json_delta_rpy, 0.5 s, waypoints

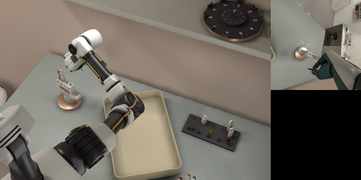R 492 -518 1051, 38 -39 -84, 24 92 -32, 0, tips 15 39 125, 17 50 125, 6 44 64, -10 42 57, -22 41 52. Base. Camera -495 101 2290, 45 -44 -78, -71 -71 -1

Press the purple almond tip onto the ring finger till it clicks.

{"arm": {"position": {"x": 43.4, "y": 70.5, "z": 20.1}, "rotation": {"roll": 11.0, "pitch": -15.5, "yaw": 19.5}, "thumb": {"thumb_x": 1.0, "thumb_y": 9.3, "thumb_z": -3.0}, "index": {"index_x": 0.9, "index_y": -6.1, "index_z": -2.1}, "middle": {"middle_x": 0.0, "middle_y": 0.2, "middle_z": 0.5}, "ring": {"ring_x": -0.1, "ring_y": -0.6, "ring_z": 0.6}, "little": {"little_x": 0.4, "little_y": -0.4, "little_z": 0.4}}, "base": {"forward": 0.1, "left": 0.0, "turn_left": 0.0}}
